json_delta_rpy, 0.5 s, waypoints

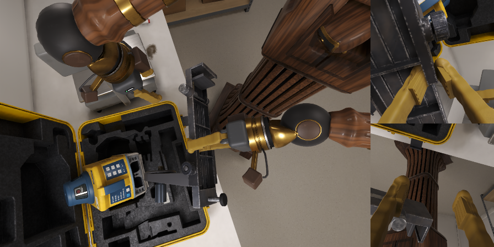R 472 -379 371, -28 18 -94, -68 -73 6, 56. L 550 -213 364, 49 -69 -54, 25 -48 84, 8. Camera 610 -215 760, -23 -11 -97, -47 88 2

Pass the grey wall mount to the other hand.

{"right": {"position": {"x": 47.6, "y": 59.7, "z": -15.0}, "rotation": {"roll": 0.4, "pitch": 7.8, "yaw": -17.6}}, "left": {"position": {"x": -94.7, "y": -45.3, "z": -15.0}, "rotation": {"roll": -1.1, "pitch": 0.0, "yaw": -6.8}, "grip": 0.00}}
